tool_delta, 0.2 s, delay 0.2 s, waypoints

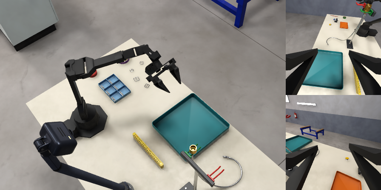R 264 1173 229, 52 19 83, 85 -16 -50, 66. L 26 1138 855, 54 57 -61, -75 -1 -67, 66. Camera 2342, -8 81 58, 100 10 0

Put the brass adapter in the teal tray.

R500500500 L552541567493502509480
